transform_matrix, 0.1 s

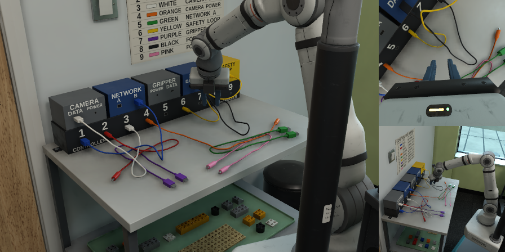R 593 87 106, 39 -18 -90, -42 -91 0, 28. Camera -542 491 574, 87 -26 -42, -29 -96 -2
matrix: 0.822 -0.415 0.389 0.593 -0.374 -0.910 -0.180 0.087 0.428 0.002 -0.904 0.106; gripper: 0.028

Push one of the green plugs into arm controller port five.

matrix: 0.750 -0.559 0.354 0.581 -0.505 -0.829 -0.241 0.052 0.428 0.002 -0.904 0.104
